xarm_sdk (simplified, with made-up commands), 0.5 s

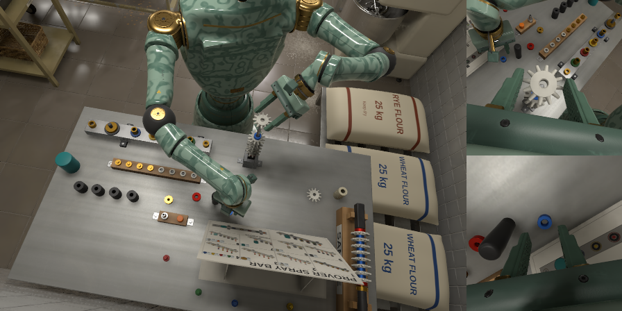R 632 -161 61, 0 -1 -100, 72 69 -1, 38. L 462 -28 320, 11 -71 -70, -99 -15 -1, 55. Base. Camera 850 -275 1029, -38 17 -91, 27 96 6
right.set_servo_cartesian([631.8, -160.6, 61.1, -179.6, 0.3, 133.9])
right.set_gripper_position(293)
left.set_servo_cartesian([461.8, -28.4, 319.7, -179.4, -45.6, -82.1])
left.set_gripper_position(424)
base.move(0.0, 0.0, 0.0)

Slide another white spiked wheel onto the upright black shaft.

right.set_servo_cartesian([631.4, -159.5, 37.1, -179.6, 0.3, 133.9])
left.set_servo_cartesian([461.7, -27.3, 303.7, -179.4, -45.7, -82.1])
left.set_gripper_position(348)
